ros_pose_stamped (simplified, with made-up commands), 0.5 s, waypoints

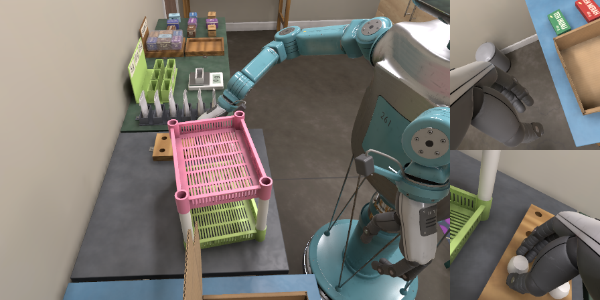R 575 -304 42, 10 32 -94, 95 -30 0, 28, tips 15 25 124, 21 68 126, 4 69 125. L 430 280 257, 16 -34 -93, 4 -94 35, 28, tips 15 -26 124, 22 -68 125, 4 -69 125. Base. Camera 744 468 742, -21 -71 -68, -96 29 -1
right_pose: {position: {x: 0.5746, y: -0.3039, z: 0.0425}, orientation: {x: -0.794, y: -0.584, z: -0.136, w: 0.099}}
right_gripper: {position: 0.0284}
right_thumb: {thumb_x: 0.0149, thumb_y: 0.0252, thumb_z: 0.1243}
right_index: {index_x: 0.0210, index_y: 0.0678, index_z: 0.1256}
right_middle: {middle_x: 0.0037, middle_y: 0.0693, middle_z: 0.1255}
left_pose: {position: {x: 0.4299, y: 0.2805, z: 0.2573}, orientation: {x: 0.981, y: 0.036, z: 0.074, w: 0.175}}
left_gripper: {position: 0.0278}
left_thumb: {thumb_x: 0.0155, thumb_y: -0.0255, thumb_z: 0.1241}
left_index: {index_x: 0.0216, index_y: -0.0681, index_z: 0.1252}
left_middle: {middle_x: 0.0040, middle_y: -0.0686, middle_z: 0.1249}
base: {forward: 0.0000, left: 0.0000, turn_left: 0.000}

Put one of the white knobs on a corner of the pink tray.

right_pose: {position: {x: 0.5746, y: -0.3039, z: 0.0422}, orientation: {x: -0.794, y: -0.584, z: -0.136, w: 0.099}}
right_gripper: {position: 0.0097}
right_thumb: {thumb_x: 0.0153, thumb_y: 0.0295, thumb_z: 0.1237}
right_index: {index_x: 0.0211, index_y: 0.0626, index_z: 0.1244}
right_middle: {middle_x: 0.0037, middle_y: 0.0619, middle_z: 0.1255}
left_pose: {position: {x: 0.4298, y: 0.2806, z: 0.2571}, orientation: {x: 0.981, y: 0.036, z: 0.074, w: 0.175}}
left_thumb: {thumb_x: 0.0156, thumb_y: -0.0260, thumb_z: 0.1239}
left_index: {index_x: 0.0216, index_y: -0.0689, index_z: 0.1250}
left_middle: {middle_x: 0.0041, middle_y: -0.0686, middle_z: 0.1249}
base: {forward: 0.0001, left: -0.0001, turn_left: 0.000}
